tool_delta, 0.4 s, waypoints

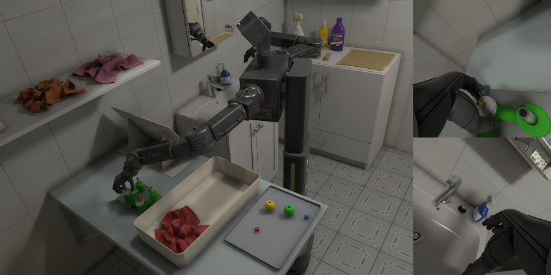R 185 831 2046, 0 100 0, -67 0 74, 81, tips 13 -10 103, 18 89 104, 3 90 105, -11 90 102, -24 88 86. L -468 977 1111, 2 100 0, 100 -2 1, 40, tips 14 -13 105, 20 -65 105, 5 -65 105, -8 -34 48, -18 -34 43. Base. Camera 1038, -6 55 83, 99 11 0

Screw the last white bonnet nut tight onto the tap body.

R500501500t500500500 L499497499502501396501t499501500i500500500m501500500r500500506l500501504 B500500500
